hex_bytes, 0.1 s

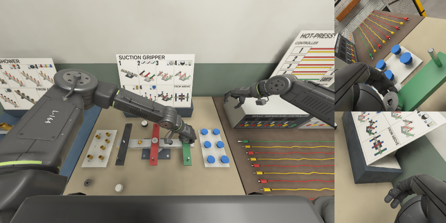R 326 427 380, -1 100 -1, -64 0 76, 40, tips 13 13 105, 20 65 106, 5 65 105, -9 34 55, -18 33 50. L 92 531 225, -2 100 0, -100 -2 7, 24, tips 12 -23 104, 20 -58 105, 5 -59 105, -8 -35 48, -18 -34 44. Base. Head 0 52. Camera 648, 0 79 61, 100 0 0

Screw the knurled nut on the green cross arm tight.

8057FE7FD8008008008188008008008008008008008008008008008008008008008008008007FA7F9A51E788037DE7F48008008008008008008017F17F3800800800800800800800800
